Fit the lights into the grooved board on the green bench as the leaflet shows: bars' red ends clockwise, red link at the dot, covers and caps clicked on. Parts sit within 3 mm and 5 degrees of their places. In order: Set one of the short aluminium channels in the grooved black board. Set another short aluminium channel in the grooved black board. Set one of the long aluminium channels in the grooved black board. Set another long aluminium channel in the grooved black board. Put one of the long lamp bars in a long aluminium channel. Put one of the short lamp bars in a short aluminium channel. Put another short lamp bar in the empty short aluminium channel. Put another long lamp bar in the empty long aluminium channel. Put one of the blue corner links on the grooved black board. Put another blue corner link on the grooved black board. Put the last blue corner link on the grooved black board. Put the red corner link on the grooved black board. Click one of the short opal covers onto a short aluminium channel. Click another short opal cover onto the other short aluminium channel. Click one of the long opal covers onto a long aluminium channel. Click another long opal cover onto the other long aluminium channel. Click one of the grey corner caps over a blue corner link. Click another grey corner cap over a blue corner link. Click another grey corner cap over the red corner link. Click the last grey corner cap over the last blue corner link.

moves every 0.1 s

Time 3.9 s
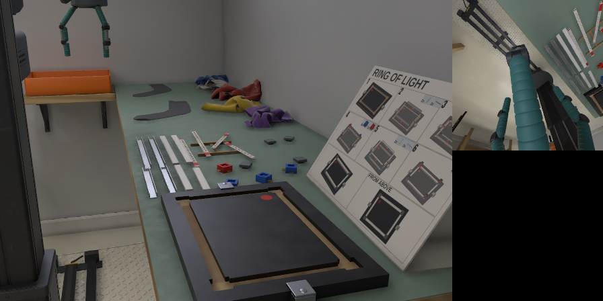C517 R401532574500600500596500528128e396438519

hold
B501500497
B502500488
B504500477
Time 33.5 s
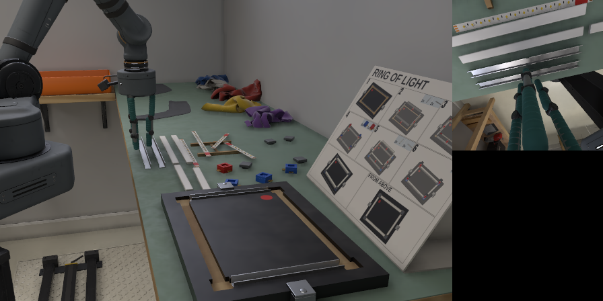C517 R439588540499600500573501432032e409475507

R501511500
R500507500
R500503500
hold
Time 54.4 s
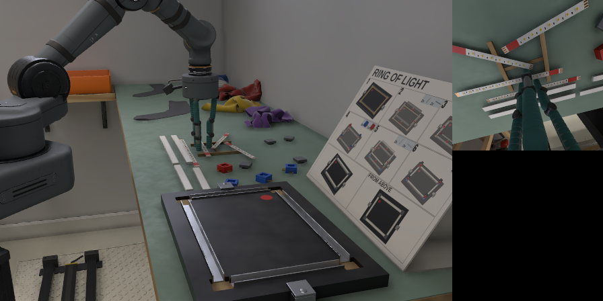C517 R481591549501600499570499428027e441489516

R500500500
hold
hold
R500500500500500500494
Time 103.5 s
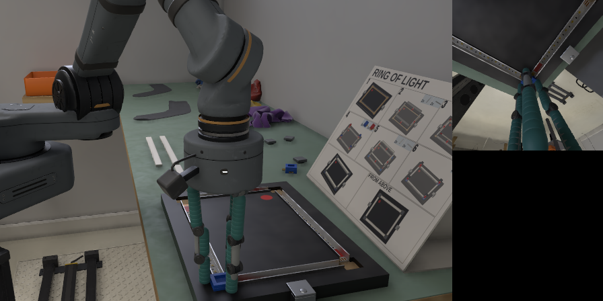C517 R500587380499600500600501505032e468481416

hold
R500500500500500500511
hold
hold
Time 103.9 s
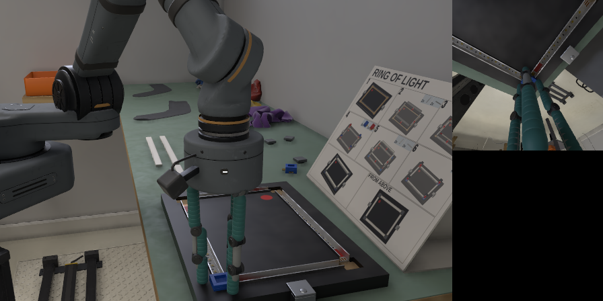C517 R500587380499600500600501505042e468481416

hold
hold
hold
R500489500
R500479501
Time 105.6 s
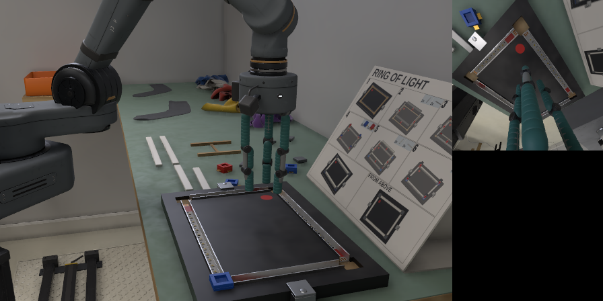C517 R518576437499600499594501533043e468476454

R521500561501491499500
R521500562501491499500
R521500562501491499500
R521501562501491500500
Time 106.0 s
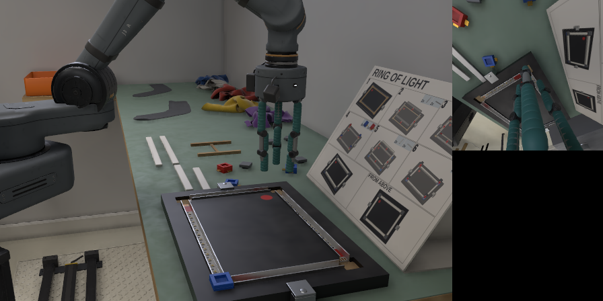C517 R527576468499600499588501547043e473480467

R522500561501491500500
R522501560501491499500
R520505558501492499500
R518510551501493499500
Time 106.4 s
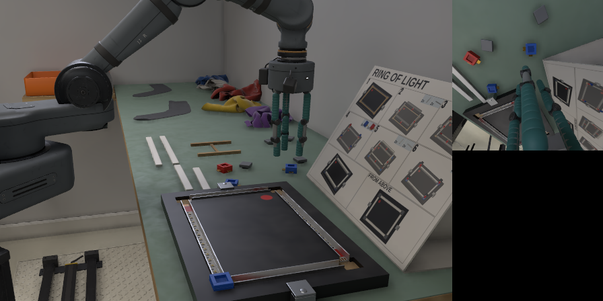C517 R536577495499600499581501558043e481489480

R514516538501495499500
R510521522501497499500
R505517509501498499500
R502510502
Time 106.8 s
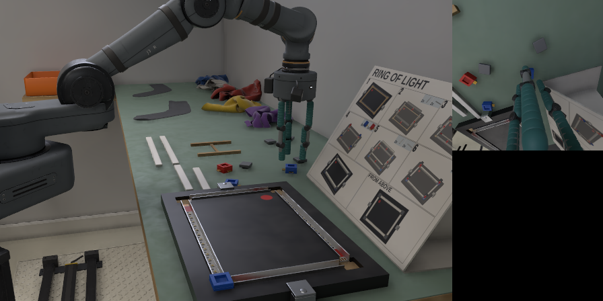C517 R539584507499600499578501563043e486498487

hold
hold
hold
hold
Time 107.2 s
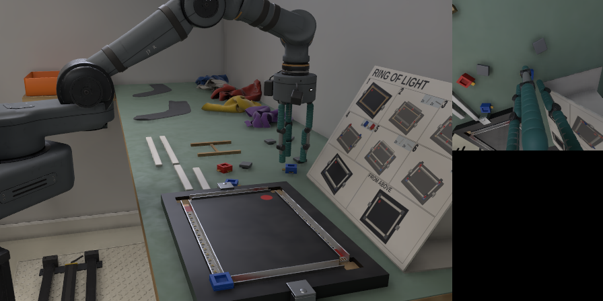C517 R539585506500600500578500563043e486497487

R500506499
R500512499
R500512500
R500509500
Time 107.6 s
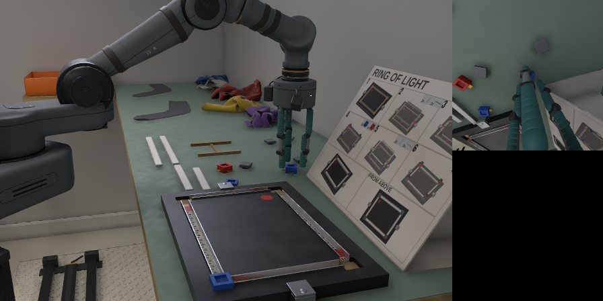C517 R539589506500600500578501563043e486498487

R500505499
R500503499
hold
hold
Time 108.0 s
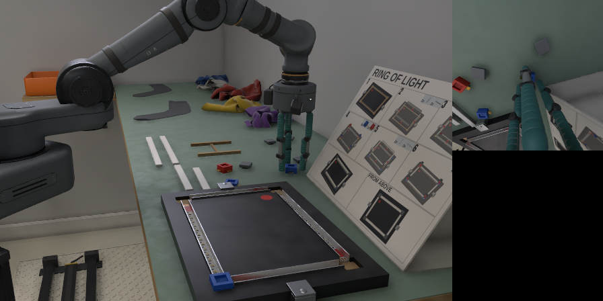C517 R539590506500600500578500563043e487499487

R500500500500500499480
hold
hold
hold
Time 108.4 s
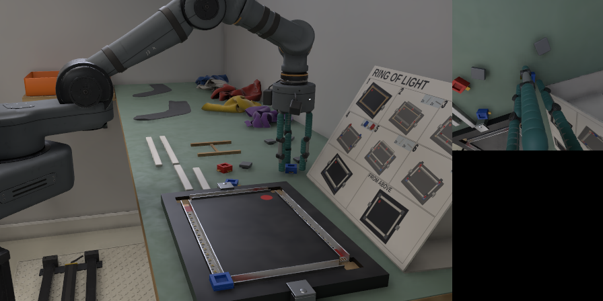C517 R539590506501600500578500563043e486498487

hold
hold
hold
hold
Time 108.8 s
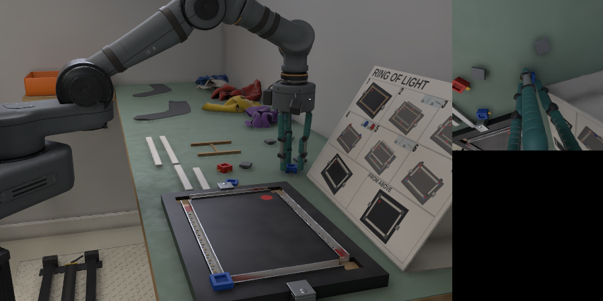C517 R539590506501600500578500563033e486498488

hold
hold
hold
hold
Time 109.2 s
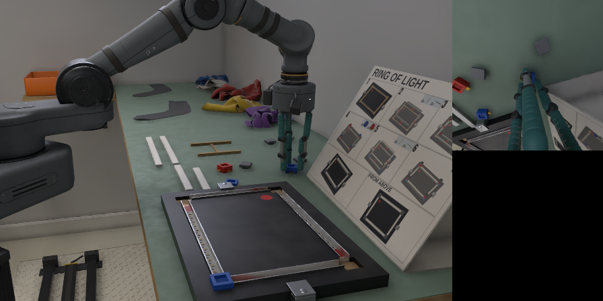C517 R539590506501600500578500563033e486498488

R500489500
R500478499
R500470492500503500500
R500469482500506500500
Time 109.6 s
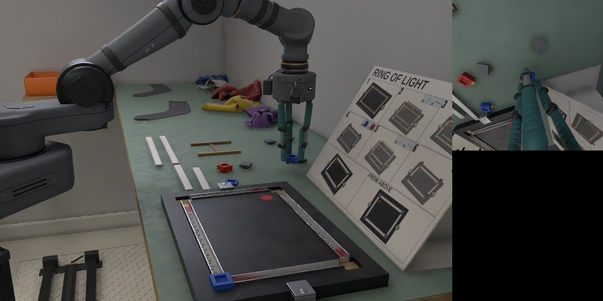C517 R540582505501600500579499562032e484495486

R502477467500510500500e495488482
R502490453500513500500e496490477
R502497444500516500500
R503499438499518499500
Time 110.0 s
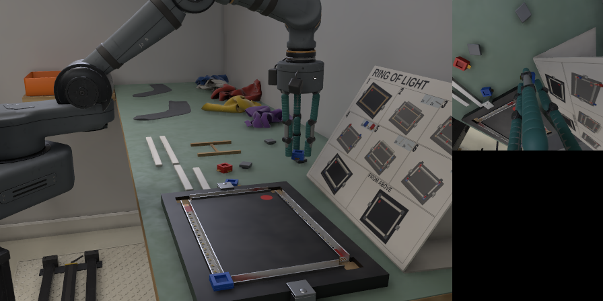C517 R541576490502600500587498549032e483490476

R503500437499519499500
R503500437499519499500
R502501438499518498500
R503500437499518498500
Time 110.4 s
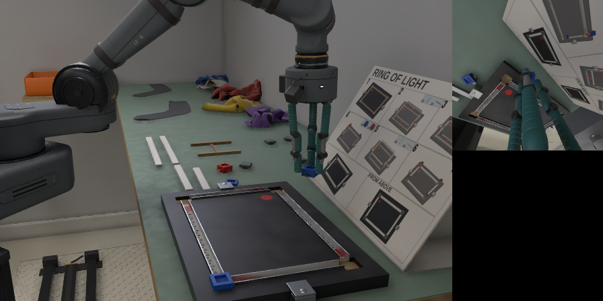C517 R543576462504600499597497522032e483487462

R503500438500518498500
R503500438500518498500
R502500437500519498500
R502500438500518498500
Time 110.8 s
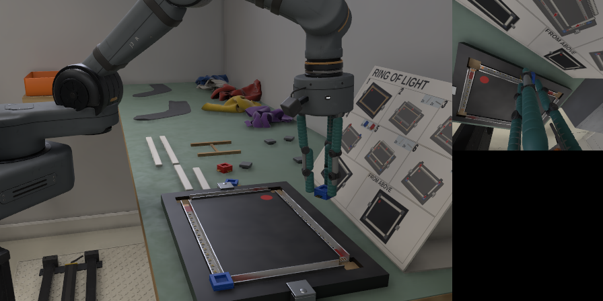C517 R545576431506600498599494490032e485488447

R503500439500518498500
R503501439500518498500
R503503442500517498500
R503507447500516498500
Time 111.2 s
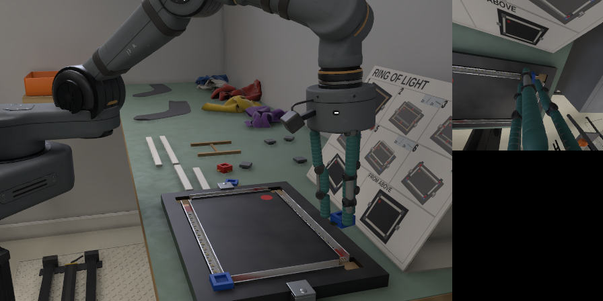C517 R547577405508600496593492464032e488492431

R502512461500511498500
R501516476499507498500e504513488
R501513490
R501508499
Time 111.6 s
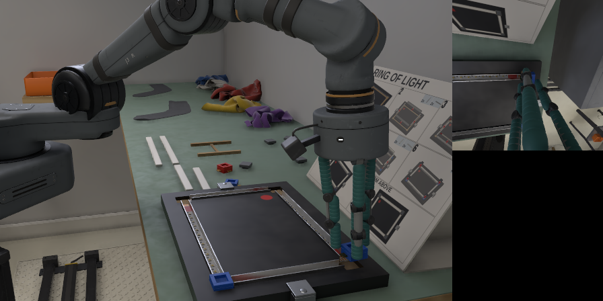C517 R548582393509599495588490453032e490498423

hold
hold
hold
hold
R500501500
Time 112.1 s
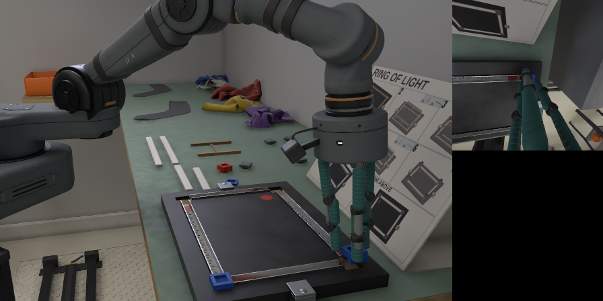C517 R548583393509599495588489453032e490498424

R499503500
R497504501501500501500
R497504501
R498503500500500501500
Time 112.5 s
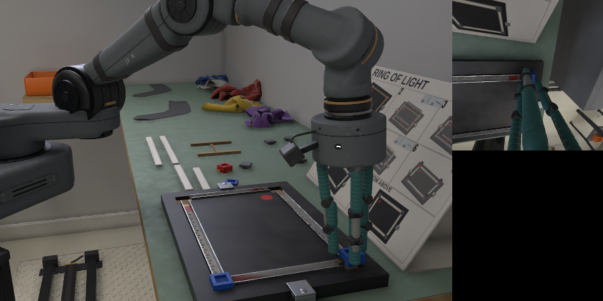C517 R547585393508600496588490453032e490498424

R499503501
R499502501
R499502501500500501500
R500502500502500503500
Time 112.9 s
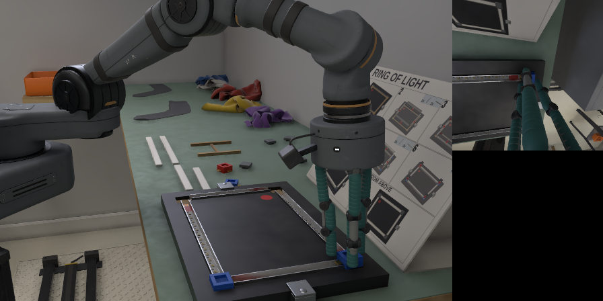C517 R547585393508600495588491453032e490499424

R501504499503500505500
R502506499504500506500
R502504499503500505500
hold
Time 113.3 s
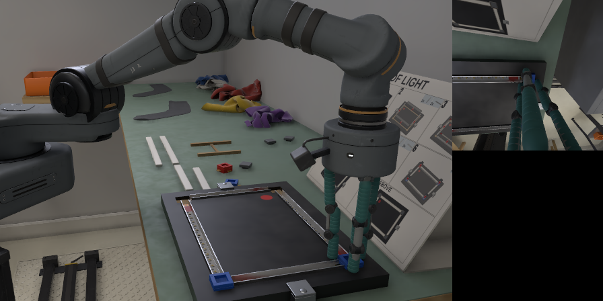C517 R547587393499600500588501453032e495505419

hold
R500501500500500500511
R500501500
hold
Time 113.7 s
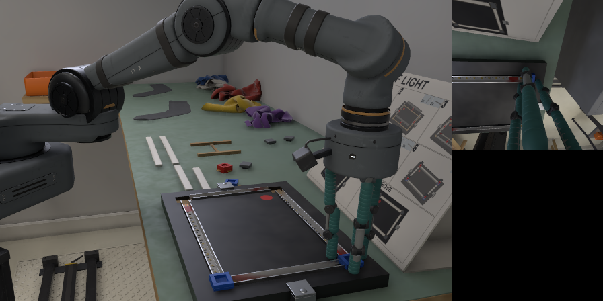C517 R547587393498600500588501453040e496505418

hold
hold
hold
R500489500
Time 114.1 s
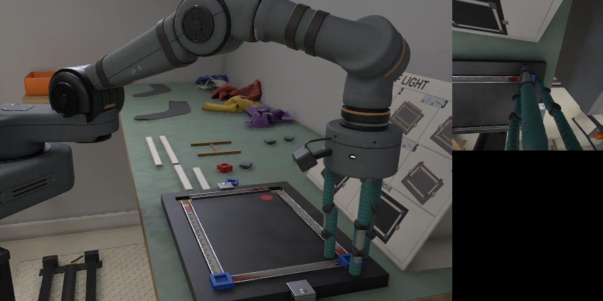C517 R547587393498600500588502453044e496505418

R499478501
R497475507500503500500
R493478515500508500500
R487486529500514500500
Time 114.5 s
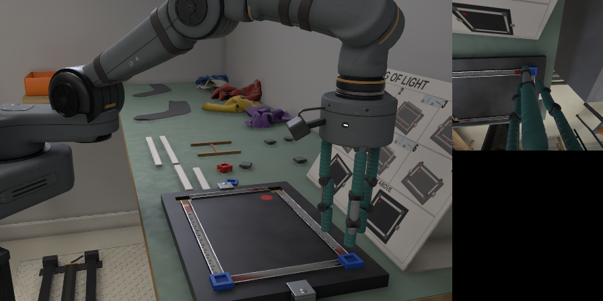C517 R545577397499600500584501445044e493499421

R480493542500520500500
R476497551500524500500
R474499554500526501500
R474500554500527501500
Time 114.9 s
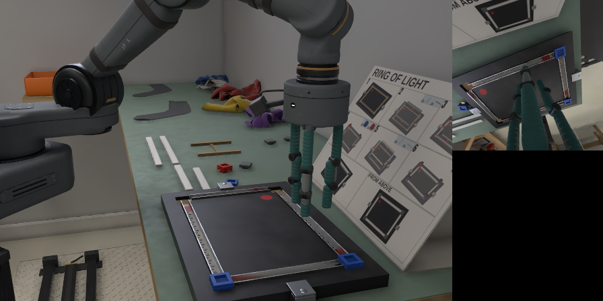C517 R535576416500600500563500422044e483488438

R474500554500527501500
R474500555500527501500
R474500555500527501500
R474500554500527501500
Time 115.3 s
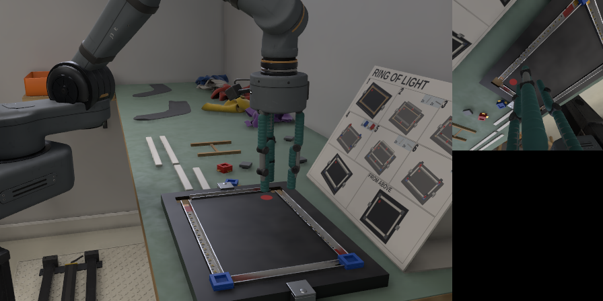C517 R522576443500600500521500402044e470481456

R474500553500526501500e474493536
R474500554501526501500e472495535
R475500554501526500500e473494532
R476504551500525501500
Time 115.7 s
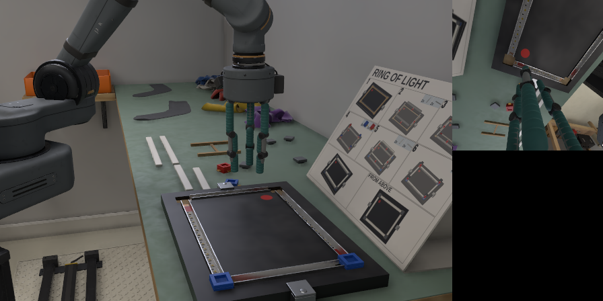C517 R510576466501600500482500402044e457478471

R479509545500523501500
R484516533500517501500
R490520520500510500500
R496517509501505500500
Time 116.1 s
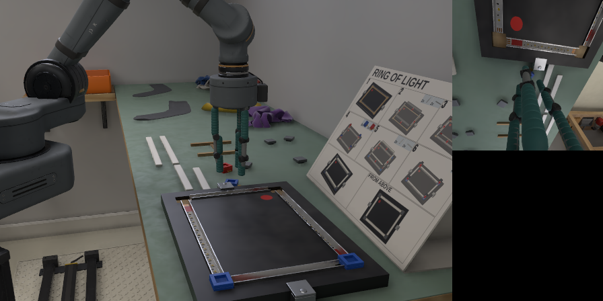C517 R504582478500600499461499408044e452479479

R499510503
R500504500
hold
hold
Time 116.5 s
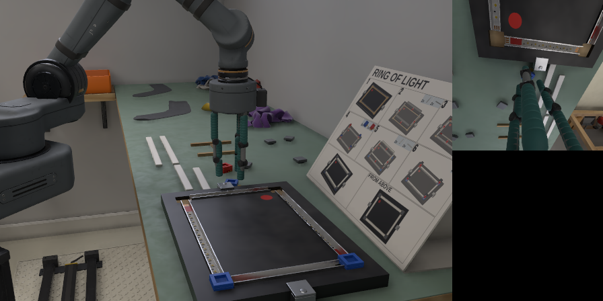C517 R503585479500600500460500408044e453480480

R500506499
R500511499500499500500
R499512500
R499509500
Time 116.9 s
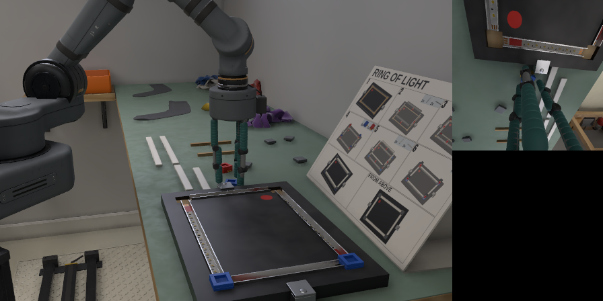C517 R503589479500600500461500408044e455481479

R500505500
R500503500
hold
hold
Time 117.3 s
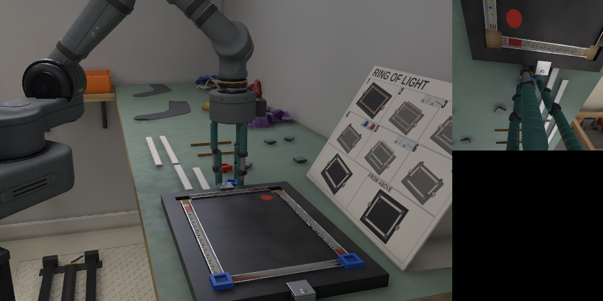C517 R503590479500600500461500408044e455482480

R500500500500500500480
hold
hold
hold
